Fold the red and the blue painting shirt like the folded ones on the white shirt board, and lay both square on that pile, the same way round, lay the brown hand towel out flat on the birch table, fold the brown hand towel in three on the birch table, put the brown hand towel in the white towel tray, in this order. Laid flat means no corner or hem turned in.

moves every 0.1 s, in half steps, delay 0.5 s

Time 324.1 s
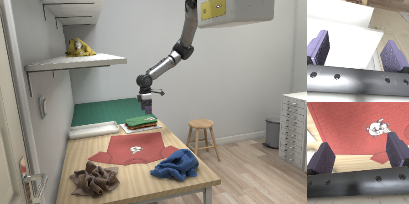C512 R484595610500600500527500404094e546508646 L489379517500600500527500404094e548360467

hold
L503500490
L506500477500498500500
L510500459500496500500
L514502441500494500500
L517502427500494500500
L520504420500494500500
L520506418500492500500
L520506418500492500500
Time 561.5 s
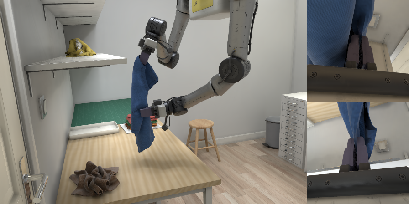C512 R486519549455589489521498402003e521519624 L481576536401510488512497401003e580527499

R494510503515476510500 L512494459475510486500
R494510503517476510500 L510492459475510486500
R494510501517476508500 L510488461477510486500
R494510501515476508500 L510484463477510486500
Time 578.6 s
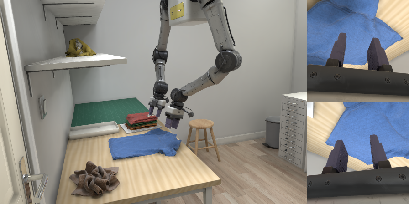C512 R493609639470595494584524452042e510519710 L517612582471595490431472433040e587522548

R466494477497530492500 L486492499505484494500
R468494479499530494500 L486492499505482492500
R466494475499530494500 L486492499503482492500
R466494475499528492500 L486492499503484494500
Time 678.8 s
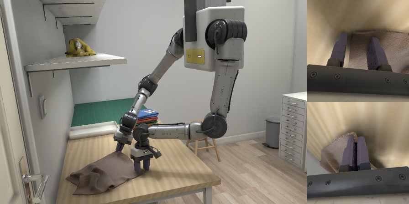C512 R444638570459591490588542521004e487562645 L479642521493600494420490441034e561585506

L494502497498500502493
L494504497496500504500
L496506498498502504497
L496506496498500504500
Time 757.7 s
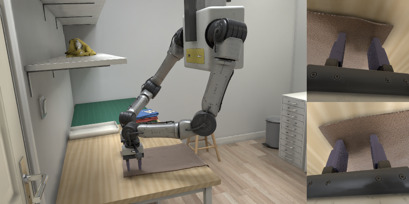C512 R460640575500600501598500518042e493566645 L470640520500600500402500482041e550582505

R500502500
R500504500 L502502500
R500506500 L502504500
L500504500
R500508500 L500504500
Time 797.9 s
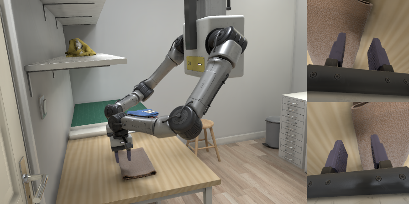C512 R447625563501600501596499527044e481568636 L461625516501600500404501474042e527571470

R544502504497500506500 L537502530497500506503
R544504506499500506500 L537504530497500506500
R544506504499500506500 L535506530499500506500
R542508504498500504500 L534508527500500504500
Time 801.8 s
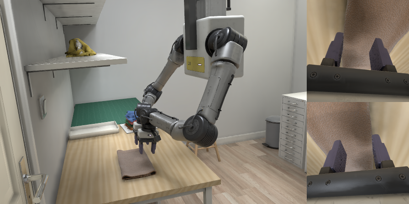C512 R477627567487599497595514526048e494577649 L485627536486599496405486474049e540581473

hold
hold
R500504500500500500503 L502504500
R500506502 L500508502500500500503
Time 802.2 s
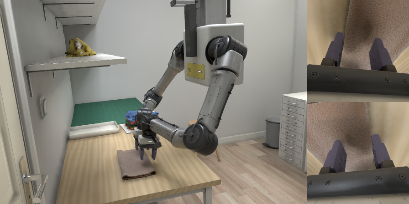C512 R477635567487599497596514526048e494584649 L485635536487599496405486474049e540588472

R502510502 L500512502500502500500
R502514504500502500500 L500514504
R502516504 L502516504500502500500
R500518504500502500500 L502516504
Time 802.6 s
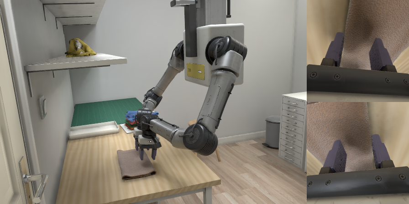C512 R477635567487599497596514526048e493584649 L485635536487599496405486474049e540588472

R500516502500502500500 L500516504502502500500
R502514502 L500514502
R502512502 L500510502
R500508502500502500500 L500508502
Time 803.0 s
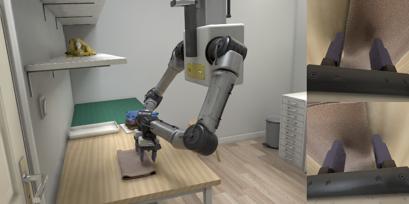C512 R478637567487599497596514526051e494584650 L485637537487599496404486475049e540589473

R500504502
hold
R500500500
hold
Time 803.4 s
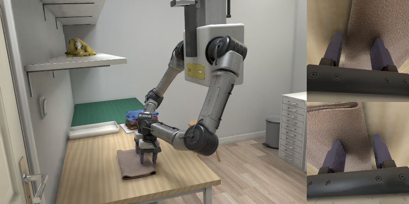C512 R478641568487599497596514525051e495585650 L485641538486599497404486476052e541589474

hold
R500502500 L500502500
R500506500 L500504500
R500508500
R498506500
R498506500 L500502500
R500506500500500500497 L500504500500502500496
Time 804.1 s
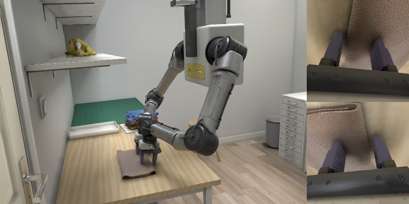C512 R478641568487599497596514524051e496585650 L485641538486599497404486476052e541590474

R502506502
R504504502500500500492 L504502500500500500491
R506504503 L506500503
R508506503502500498489 L508502503500500498492
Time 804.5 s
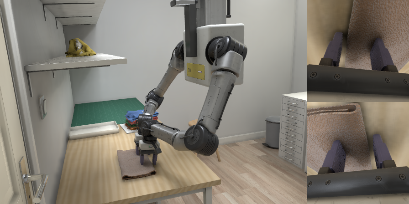C512 R478642568487599497596514524051e496586650 L485642538486599497404486476052e541590474

R510506505 L508504503
R510506503500500498494 L508504501500500498495
R512508503 L510504501
R512508505500500498494 L510506501500500500494
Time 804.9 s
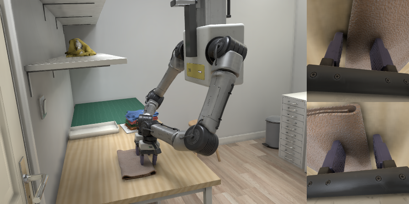C512 R478642568486599496596515524050e496586650 L485642538486599497404486476046e541590474

R512508505 L510506503
R512508505502500496494 L512506503500500498495
R514508505 L512506503
R514510505502500498493 L512506501500500498494
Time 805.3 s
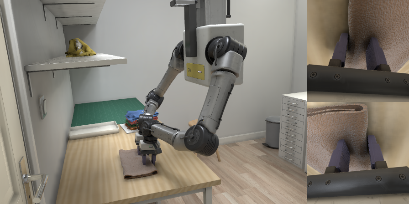C512 R478642568486599496596515524034e497586650 L486642538486599497404486476034e542590474

R514510505 L514506501
R514510505500498498493 L514506501500500498494
R516510506 L512506503
R514510505502500496493 L512508503498500498493
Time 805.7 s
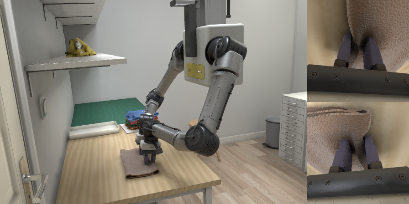C512 R479642568486599496596515523025e497586651 L487642538486599497404486476025e542590474

R514510505 L514508501
R516510506502500498493 L514506501500500498493
R518510506 L514508501
R518512506500500496494 L514510501500500498495
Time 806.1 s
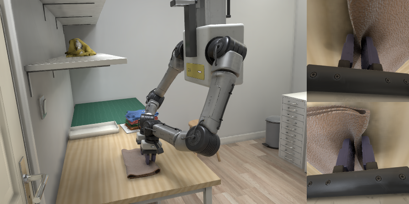C512 R480642569485599496596515524016e498586651 L488642539486599497404486476016e543590474

R515512508500500496494 L516508502500500498495
R515512508502500498495 L516508502500500498495
L514508501
R512510505
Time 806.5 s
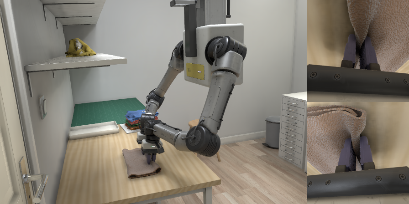C512 R481642569485599496596515524011e498586651 L489642539486599497404485476011e543590474

L508506501
hold
hold
hold
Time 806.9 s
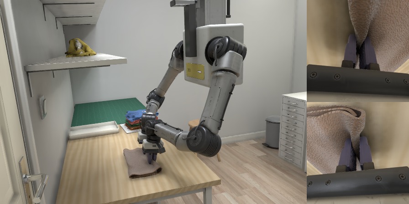C512 R482642569485599496596515524011e498586652 L490642539485599497404485476010e544591474

hold
R508502505500500500500 L506498501498500500500
R506492503500500502500 L504488500498500502500
R500480502499500506495 L500478498497500506500
R494468499499500510500 L492468495495500512500
R488460499497498512500 L486460497495500514500
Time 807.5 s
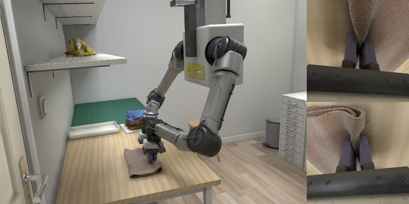C512 R482642569485599496596515524010e498586652 L490641539486599497404485476010e544591474

R482456498497498512500 L482454496497498514500
R480456496499500508500 L480454496497500508500
R480456494 L481458492
R477458494500502500500 L477458494
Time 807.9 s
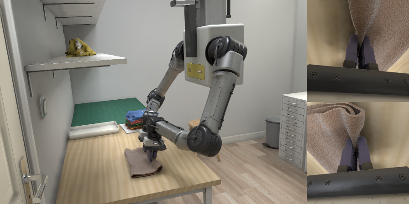C512 R482638569482598495595519524007e498586652 L490638539482598496405482476007e544590473

R472460495500502498500 L473460493500500498500
R470462495 L469460493500502496500
R471462493502502498500 L469462493
R471462493502504496500 L469462493500504498500
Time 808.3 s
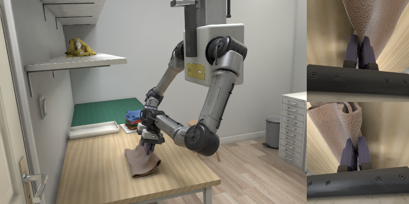C512 R479628569475597494594525524007e496584653 L487628539475597493406474477007e541589472

R472464495500506496500 L469464493500506496500
R472464495500508496500 L467464493501508494500
R472464495500510496500 L465464493501510494500
R474464495500510496500 L463464492500510496500
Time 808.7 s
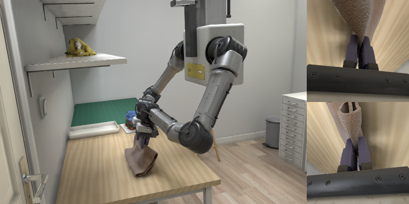C512 R473619567477597494594524523007e491581652 L480619537477597494406476478007e536586472

R474468495503510494500 L464466495500510496500
R476472496503512494500 L464474495500510496500
R478478496500512496500 L463478492500512496500
R480482494500516498500 L465482493500516496500
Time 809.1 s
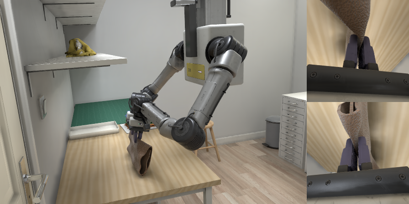C512 R467611566480598496596520519007e486579649 L473611536480598496404480482007e529581472

R482486494500520498500e481486488 L465486493500518498500
R485488492500520498500e475476492 L465488493500520498500
R483490492500520498500e473474491 L462488494500520498500
R485490490500520498500e475474492 L463490492500520498500
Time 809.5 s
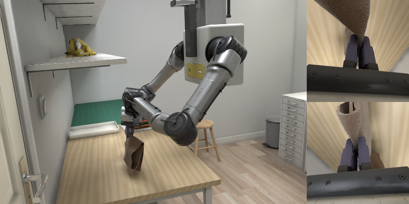C512 R461604565484599499598516511007e483576645 L465604534483598498402483489007e522576472

R487492491500520498500e477474492 L465492493500522498500
R489492489500522500500e479476490 L465492493500520500500
R489494489500522498500e485486487 L467494493500520500500
R489494489498520498500e485486487 L467494493500520498500
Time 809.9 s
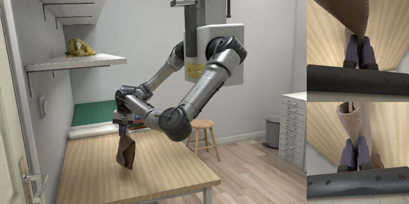C512 R458601564485599501599515497007e479573642 L457601533485599500401485503007e517572472

R491496489498520498500e485484488 L469496493500520498500
R491496491500520500500e487488487 L470496495500520500500
R493498489500520500500e487486487 L472498495498522500500
R493498487500520500500e485482487 L475500493500522500500
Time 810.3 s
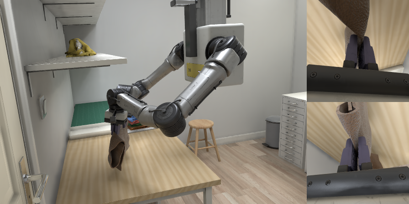C512 R455600561486599504597514482007e473568640 L449599531486599503403486518007e513567473

R491498487500520500500e492490483 L475498493500520500500
R493500485500522500500e496498482 L475498493500520500500
R495500485500522500500e492492481 L474498495500520500500
R495498485500520500500e488484483 L476500496500520500500
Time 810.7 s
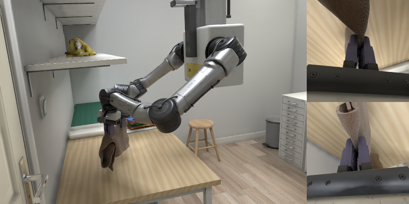C512 R453599559488599505594513467007e470565637 L442598530488599505407487533007e509563474

R496498483500520500500e492490481 L478498496500520500500
R498500482500520500500 L478500494500520500500
R500500482500520500500 L480500494500520502500
R500500484500520500500e498498480 L484500496500520502500
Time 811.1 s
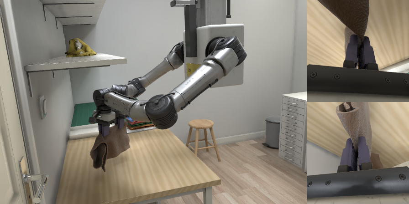C512 R451599556489599507587513453007e468562634 L436598529489599507413487547007e506560475

R499500486500518500500e494492483 L484500496500518500500
R499498488500512500500e493488487 L488500499500512500500
R499500492500508500500e493488491 L492500499500508500500
R500500496500506500500
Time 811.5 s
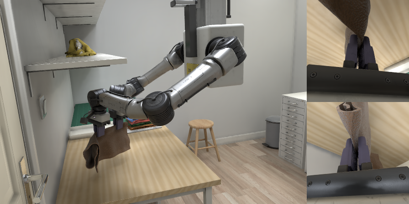C512 R450598552490599509579513440007e466561629 L431598527490599508421487560007e503557477

L500500498500502500500
hold
hold
R500500500
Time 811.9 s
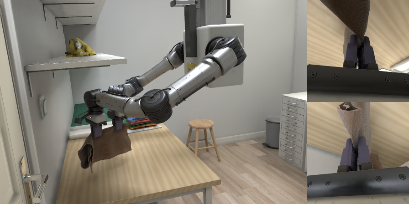C512 R450598549491599510572513432007e466559626 L429598527491599509428487569007e501555478

hold
hold
hold
hold
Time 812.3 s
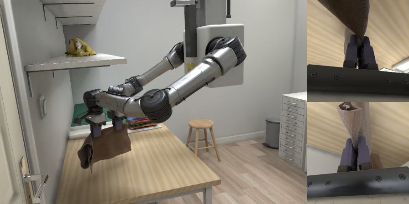C512 R450598549491599510571513430007e465559625 L428598527491599510429487570007e501555478

hold
hold
hold
hold
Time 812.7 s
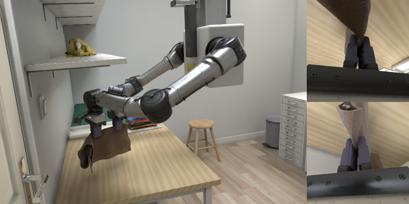C512 R450598549491599510571513431007e465559625 L428598527491599510429487569007e501555478

hold
hold
hold
hold
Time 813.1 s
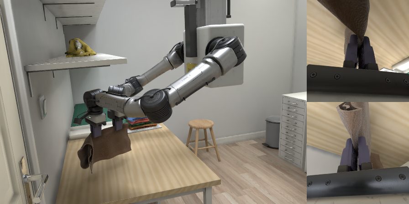C512 R450598549491599510571513431007e465559625 L428598527491599510429487569007e501555478

hold
hold
hold
R498498502502502500500 L496496504500504502500
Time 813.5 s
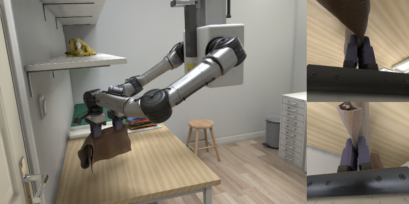C512 R450598549491599510571513431007e465559625 L428598527491599510429487569007e501555478

R496494504502506502500 L491494509502506502500
R493490505504508504500 L488492515504508502500
R493488509506510505500e490482501 L486488519506510505500
R491486511506512505500e486474503 L482486520505512507500
R489486511506514505500e488476503 L480484522505514507500
R489484511505514507500e488476501 L480484522507514507500
